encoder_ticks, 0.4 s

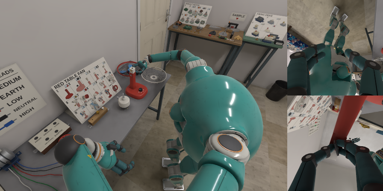R joints 2 77 0 73 -2 79 -44, 419 -462 175, 48 87 1, -81 45 -38, 3, tips 0 -8 145, 12 10 146, -12 14 145. L joints 108 78 -78 101 -45 99 -9, 384 220 257, -51 -24 -83, 51 -86 -6, 46, tips 0 32 145, 12 -31 147, -12 -31 147. Torso joints 431. Base. Camera 318 407 796, 2 -70 -71, -100 -5 2
2068,2923,2049,2880,2020,2948,1547,3,0,-8,145,12,10,146,-12,14,145,3275,2936,1155,3194,1539,3173,1942,46,0,32,145,12,-31,147,-12,-31,147,431,0,0,2048

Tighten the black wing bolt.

2083,3006,1910,2886,2148,2949,2038,0,0,15,131,12,-7,138,-12,-1,139,3275,2937,1156,3195,1539,3173,1941,47,0,33,145,12,-31,147,-12,-32,147,431,0,0,2048
